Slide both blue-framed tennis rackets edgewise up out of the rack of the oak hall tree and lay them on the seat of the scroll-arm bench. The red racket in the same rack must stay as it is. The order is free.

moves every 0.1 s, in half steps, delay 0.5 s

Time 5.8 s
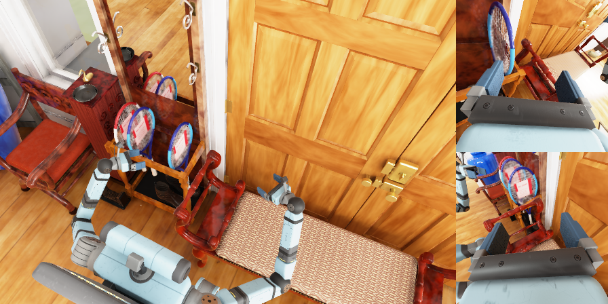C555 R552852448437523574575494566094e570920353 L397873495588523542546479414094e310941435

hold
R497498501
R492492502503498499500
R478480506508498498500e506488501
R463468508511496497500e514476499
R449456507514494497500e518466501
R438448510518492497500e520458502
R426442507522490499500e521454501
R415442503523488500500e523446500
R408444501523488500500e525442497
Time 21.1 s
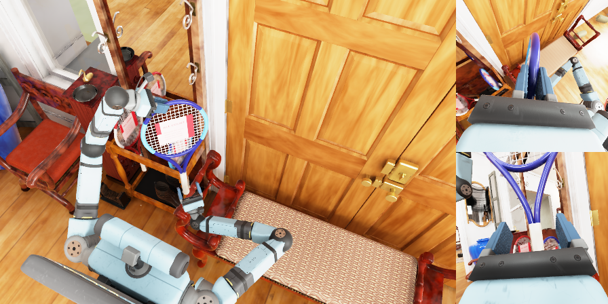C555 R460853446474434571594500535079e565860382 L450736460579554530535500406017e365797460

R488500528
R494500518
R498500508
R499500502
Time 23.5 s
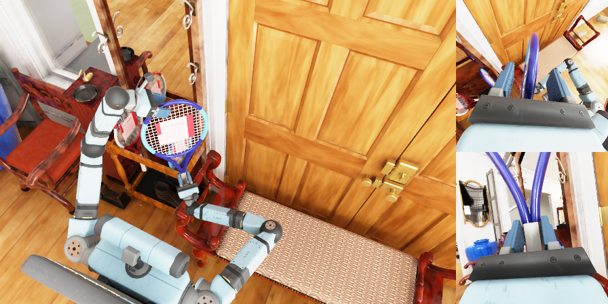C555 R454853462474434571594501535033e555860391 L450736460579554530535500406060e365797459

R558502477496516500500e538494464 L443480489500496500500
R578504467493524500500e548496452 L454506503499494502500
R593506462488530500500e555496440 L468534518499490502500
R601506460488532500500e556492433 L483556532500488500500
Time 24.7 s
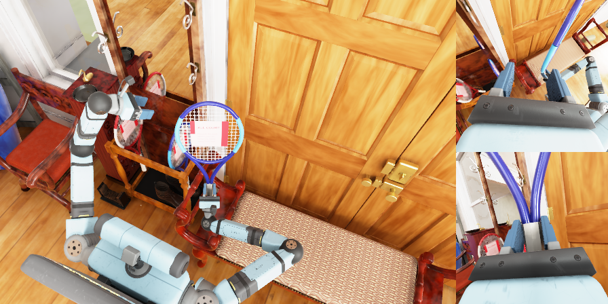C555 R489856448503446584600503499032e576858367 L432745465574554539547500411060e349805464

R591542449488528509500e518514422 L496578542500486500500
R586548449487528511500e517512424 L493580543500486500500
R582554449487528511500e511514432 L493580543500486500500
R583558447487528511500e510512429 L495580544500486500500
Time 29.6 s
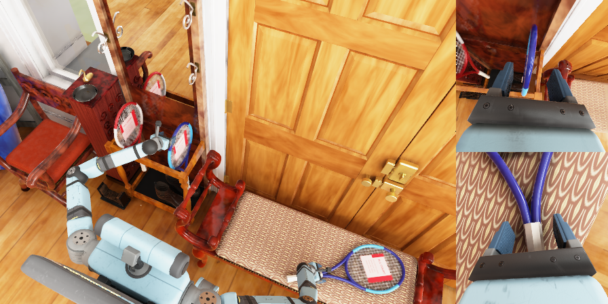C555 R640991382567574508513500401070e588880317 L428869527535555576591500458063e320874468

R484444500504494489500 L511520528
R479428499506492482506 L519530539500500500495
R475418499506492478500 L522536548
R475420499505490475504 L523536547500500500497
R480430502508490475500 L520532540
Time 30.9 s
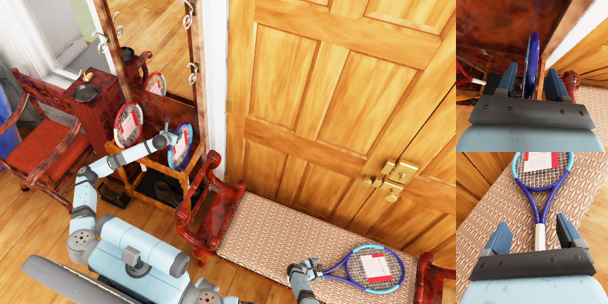C555 R630961382584550523525503403080e589869299 L437882544535555576591500458051e330878470

L500500500500500500460
L500500500500500500460
hold
hold
hold
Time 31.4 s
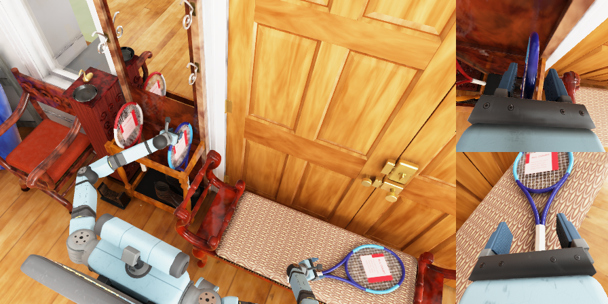C555 R630960382584549524526503403080e589868298 L437882544535555576591500458050e331878470

hold
hold
hold
R492490502501500498500 L500490500
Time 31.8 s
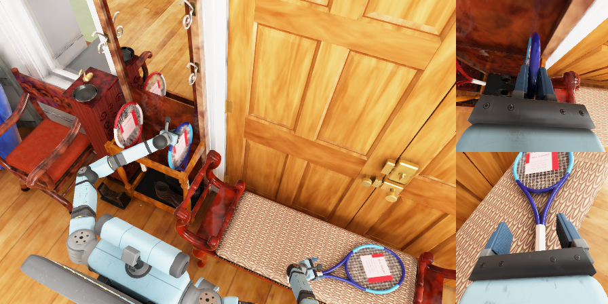C555 R630960382584549524526503403080e589868298 L437882544535555576591500458017e331878470

R482478503500498496500 L500476500
R469462505502496492500 L500454500
R459448506504496489500 L500438500
R447432508504494486500 L499424497
R437422511503494483500 L499414497504500498500
R435418512506494482500 L499406497e508456510
R435418512506492482500 L498404496
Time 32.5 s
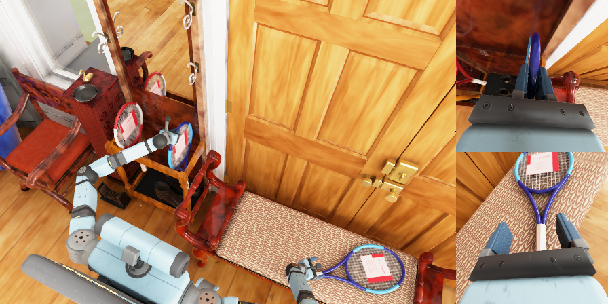C555 R628958382584548524526502404080e589868297 L437880544535556575591500458017e331877471

R436418510506492482500e498486487 L496400491
R433418511506494482500e500486496 L496396488
R432418513504494481500 L494396487
R433420514504492481500 L494394487
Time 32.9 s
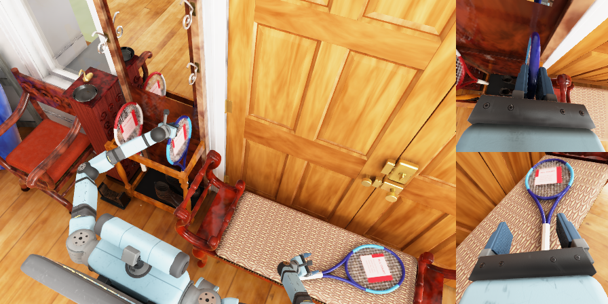C555 R617944384588538529531502405080e589865292 L437865544535556575591500458017e333871473

R432422520508490484500 L496392488
R431426526509486485500 L495394485
R427432536509482485500 L494396487
R425436544512480484500 L494396487
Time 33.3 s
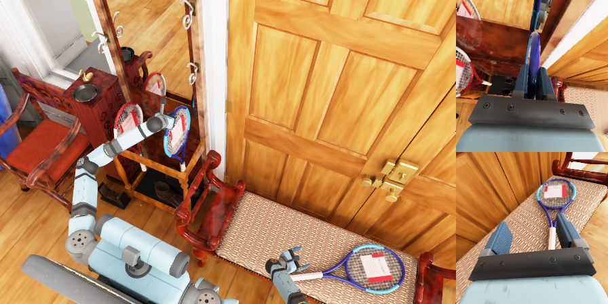C555 R602926386590525535536502407080e588862289 L436843542535556575591500458017e336860474

R425440551514476485500e506502548 L494394487
R423442554514474488500e507500551 L495394485
R423442554514474488500e507498555 L495394485
R422444553515474486500 L495394485
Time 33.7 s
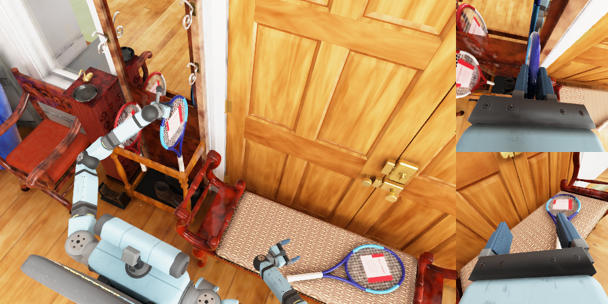C555 R585907391589511545545502411080e589862291 L434817539535556575591500458017e341845475

R422444553515474486500 L494398483
R422444553515472486500 L493402477504502498500
R422442553515472486500 L488412462504508498500
R420442552514474488500e500492566 L485424447504512498500
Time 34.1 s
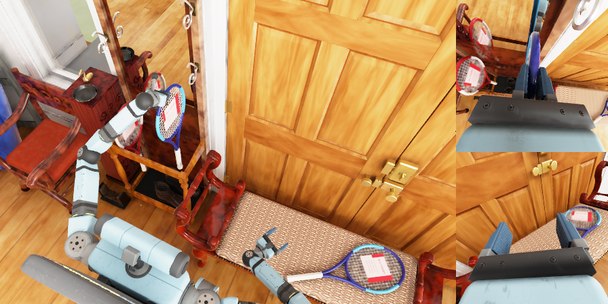C555 R570895401581498559559504419080e590862299 L433797537535556575591500458017e345835474

R421442551514474488500e496486570 L480438432503516499500
R421444551515474486500e495488567 L477448418501522498500
R419444550515472486500e491488567 L474454410501524498500
R417448548514472488500e488488567 L477456407503524499500
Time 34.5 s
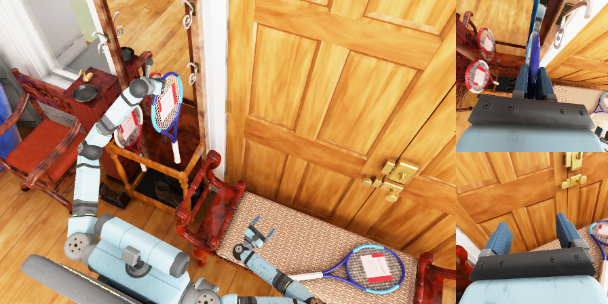C555 R552882413567483573574506433080e591863313 L432775533535556575591500458017e351821471

R418454544513472489500e483490567 L485458407503524499500
R415464538514472492500e484490565 L496458409501526498500
R409474527515470495500 L514460410501528498500
R406482521514468497500 L531464414503528499500
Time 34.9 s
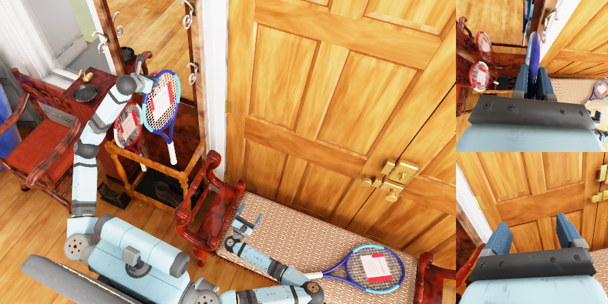C555 R532868426546466582588504452080e589860332 L427759515547555569583500444017e347814468

R405490518513466498500e475508562 L550466416503528499500
R405492515512466500500e471504564 L564466417503530499500
R403492514513466501500e471504564 L569468420503530499500
R403490514514466499500e463504566 L565468422503528499500
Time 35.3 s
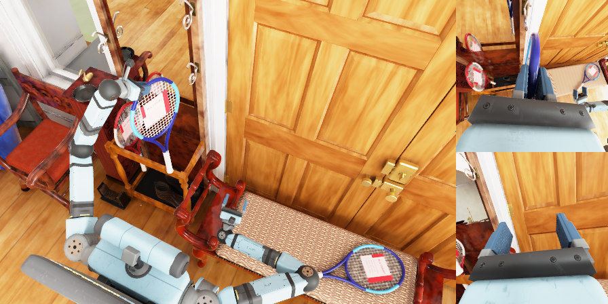C555 R513858435525455585596502472080e585859347 L425750495559555559571500430017e347810466

R403492514513466498500e462502564 L558470430500526500500
R405494511512466500500e459506561 L548476443500522500500
R415494510512470500500e460506555 L535482458503514499500
R429494509510476499500e466502545 L520488475503508499500
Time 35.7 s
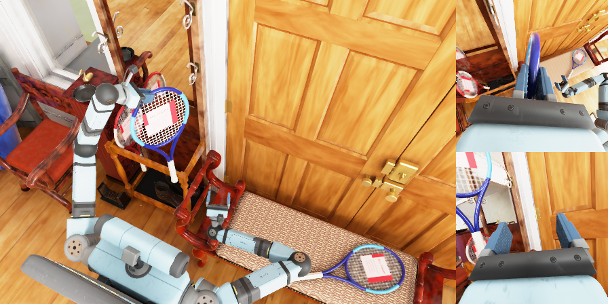C555 R495856439506447585600502494080e581860358 L434744479569555547556500417017e354806465

R449496507505482499500 L508494486
R468498502503488499500 L503498495501502498500
R486498501 L500498500500502500500
hold
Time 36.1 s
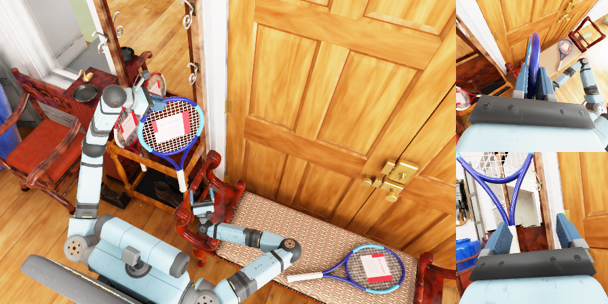C555 R471854442483438576597502523080e570861375 L448737462577555531538500407017e367799461

hold
L501500498
R499500502 L500500500
R498500508
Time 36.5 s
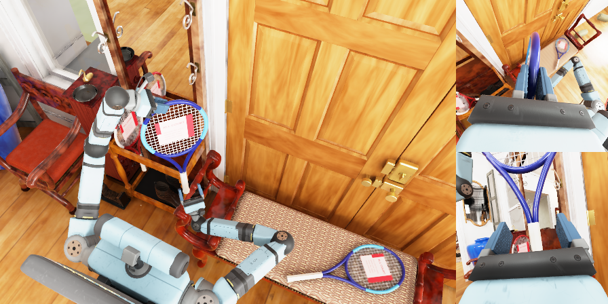C555 R461853443474435571594500534080e566862380 L450736460578555530535501406017e368798460

R495500516502500501495
R488500528
R483500541500500500489e477496526
R480500553500500500500e469494533
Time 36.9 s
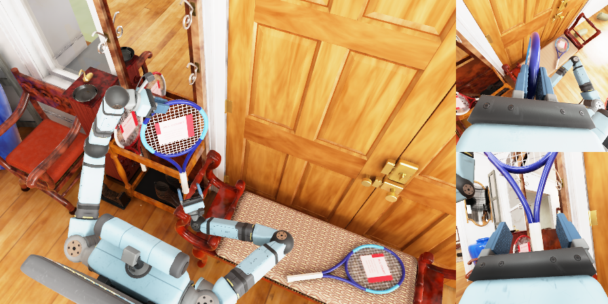C555 R461853443474435571594500534080e566862380 L450736460578555529534500406017e368798460

R478498559502500501495
R480498553
R482500545
R488500532
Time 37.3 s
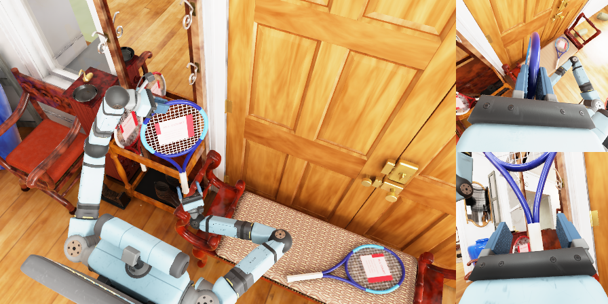C555 R460853447474434571594500534075e564862382 L450736460578555529535501406017e368798460

R492500521500500500500
hold
L500498500498500499500
R500500500500500500460
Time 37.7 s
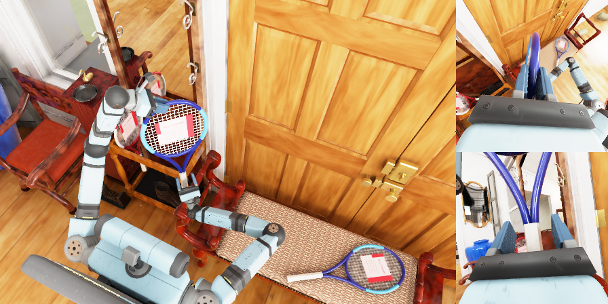C555 R455853460475433570594500534064e556862390 L450736460578555529535500406017e368798460

R500500500500500500460
R500500500500500500460
R500500500500500500460
R500500500502500501460
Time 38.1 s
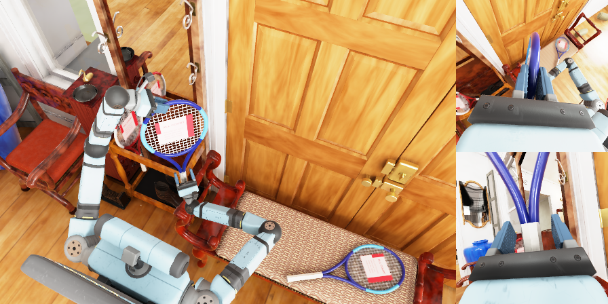C555 R453853464475433570594500534064e554863392 L450736460578555529535501406017e368798460

hold
R500498500500500500500
hold
hold
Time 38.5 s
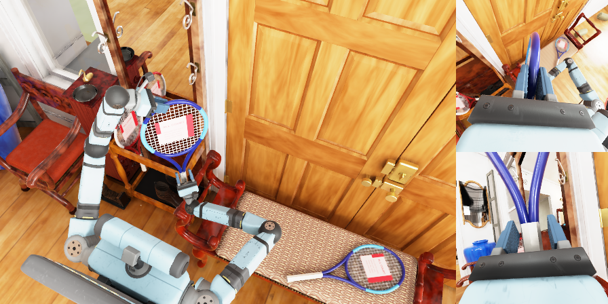C555 R453853464475433570594500534041e554863392 L450736460578555529535501406017e368798460

R500500500
hold
L501500498500500500540
L499500497500500500540
L498500499499500502538
L500500500
L500500500
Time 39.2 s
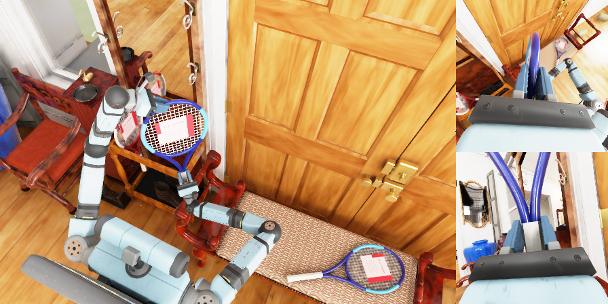C555 R453853464475433570594500534033e554863392 L450736460578555529535500406017e368798460

L490494497
R501498498 L477486491
R511498493500504500500e505492496 L461472484
R526500488497508501500 L450462479e465472484
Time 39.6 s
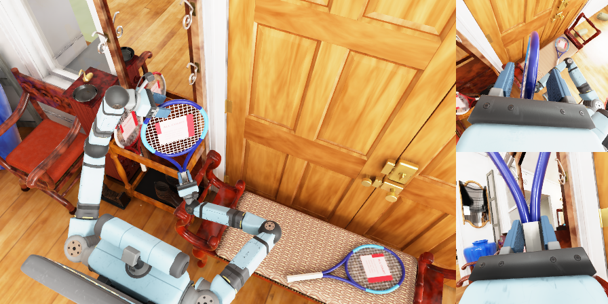C555 R453853464475433570594500534033e554863392 L450736460578556529535500406061e368798460

R546500481494514499500 L443458478e452466478
R566502472491520499500 L443460478e449466476
R584504461491526499500 L458470484e454472479
R596506457490528501500 L474482489e472482485
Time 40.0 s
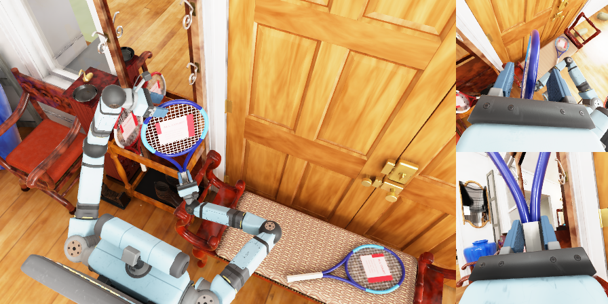C555 R454853464475433570594500534033e554863392 L447734459578556529535500406061e367797459

R600506457490530501500 L489492496
R603506457490530501500e554500425
R601506456488530500500e551494423
R601506456489532498500e547494421
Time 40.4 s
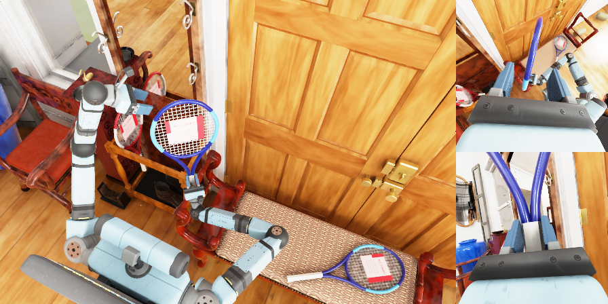C555 R468854457486439578598502519033e564861382 L434725454578556529535500406061e356789454

R600506453491532499500e543490421 L498498499
R600508453490530501500
R598514454488530500500
R596522453489530503500e531500416
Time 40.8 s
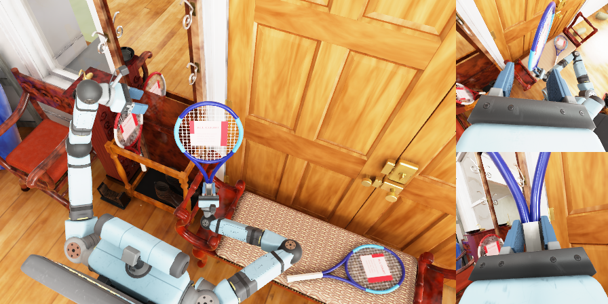C555 R488856449502446584600503499033e574861370 L432724453578556529535500406061e354788453

R593534450489528507500e521506422
R588542450488528509500e516510426
R585550448488528509500e515508428
R583554447487526511500
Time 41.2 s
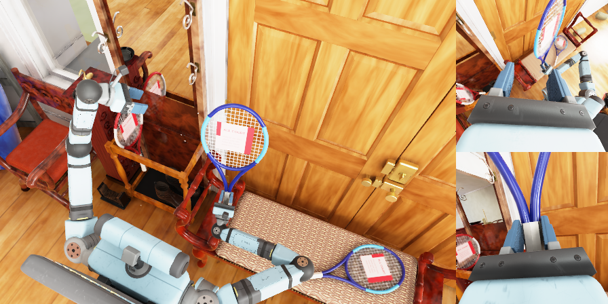C555 R510858439522454586597502476033e583859352 L432723453578556529535500406061e354788453

R582556449487526511500
R581556446487528511500
R581558446487528511500
R580556448488526512500e501498436
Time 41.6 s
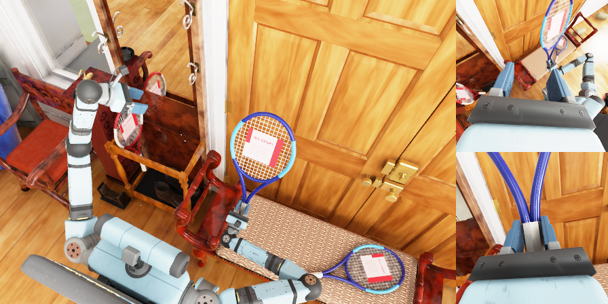C555 R530866428544466583589504455033e589861334 L432723453578556529535500406061e354788453

R581556446488526512500e499492439
R579556445487526511500
R579556445486526508500
R579556445486526508500
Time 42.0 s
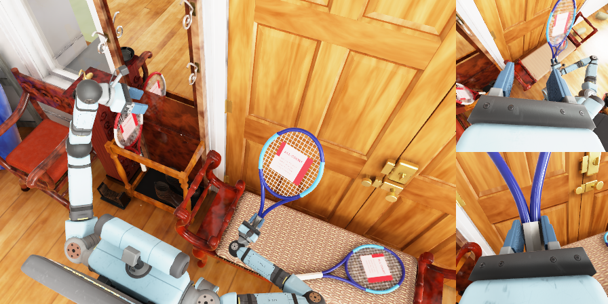C555 R548879416563481575577506437033e591863317 L432723453578556529535500406061e354788453

R575556449488526509500
R564558455489526510500
R545564471488522512500
R522572490489518514500
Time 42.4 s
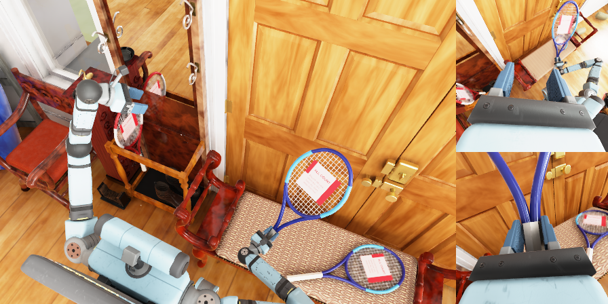C555 R566892404578497562562506422033e591862303 L432724453578556529535500406061e354788453

R496578514492516516500e507522562
R474584531494514518500e507530586
R462586540493510519500e500538593
R455588543492508521500
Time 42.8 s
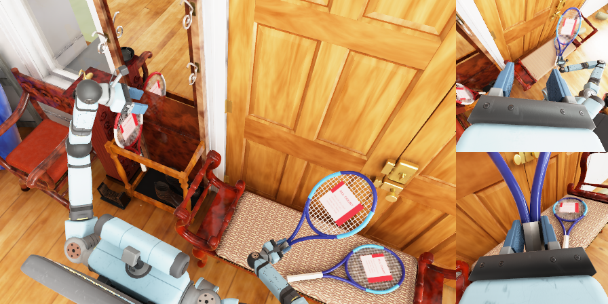C555 R582906393589512545545502411033e589862293 L432723453578556529535500406061e354788453

R455588543495508520500
R457588544496510519500
R454590545493510519500
R454588545493510519500
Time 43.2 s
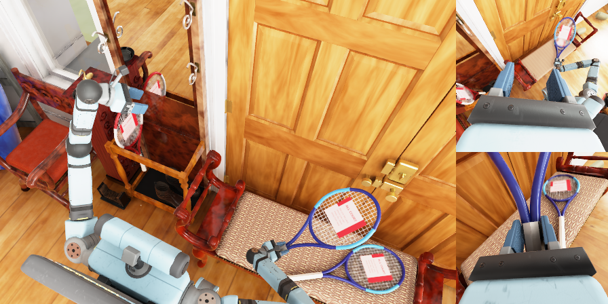C555 R580925397590530531532503405033e590867305 L432724453578556529535500406061e354788453

R455586543495510520500e471550569
R457586542496510519500e468548565
R457584542497508517500e465550558
R460584539495508516500e464550553
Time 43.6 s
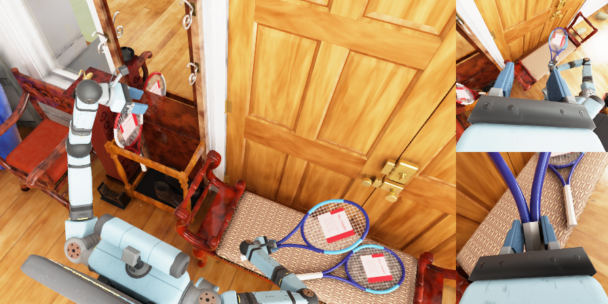C555 R570945406584549521522504403033e588878323 L432723453578556529535500406061e354788453

R468578530496506511500
R478570522499504506500
R486560512499502502500
R494548506
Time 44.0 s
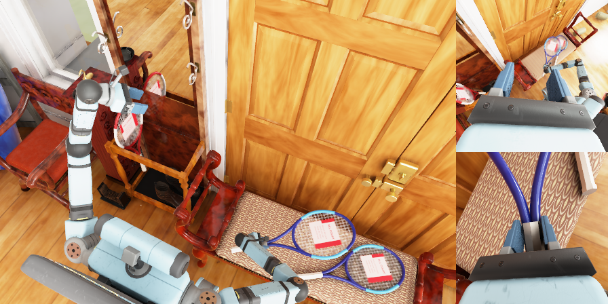C555 R561965416574566511513502401033e582889338 L432723453578556529535500406061e354788453

R499534502500500496500
R500522500
R500512500
R501506498
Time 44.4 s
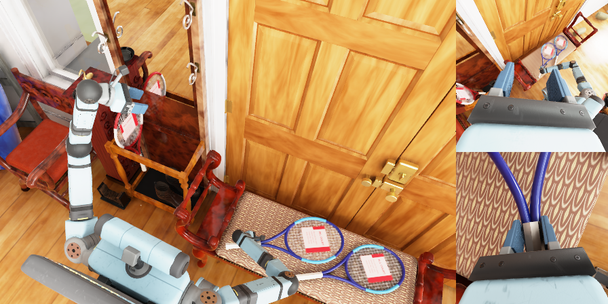C555 R554984422566575505508500400033e573901348 L432723453578556529535500406061e354788453

R501502498
hold
hold
hold
